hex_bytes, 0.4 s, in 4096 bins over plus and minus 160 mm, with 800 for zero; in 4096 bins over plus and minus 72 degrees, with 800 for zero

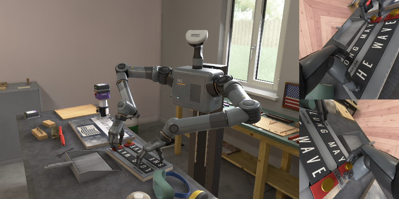R -173 625 1309, 0 100 1, -44 1 -90, 34, tips 16 21 123, 26 71 124, 6 72 125, -13 40 66. L 8 630 1126, -2 100 -1, 99 3 16, 96, tips 17 9 122, 29 -106 123, 6 -107 125, -18 -107 121. Base. Camera 674, 0 27 96, 100 -1 0

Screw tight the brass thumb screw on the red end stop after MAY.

7F48007F87F97F75BBA45800800800800800800800800800800800800800800800800800800000800800800800800800800800800800800800800800800
